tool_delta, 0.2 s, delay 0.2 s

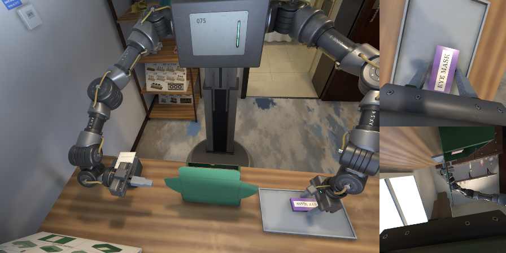R -208 640 352, 98 17 -14, 14 0 99, 0. L 360 790 316, -31 95 3, 8 0 100, 57. Base. Camera 817, -7 72 69, 99 10 0

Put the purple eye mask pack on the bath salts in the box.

R500500500500500500501 L500501500500500500494
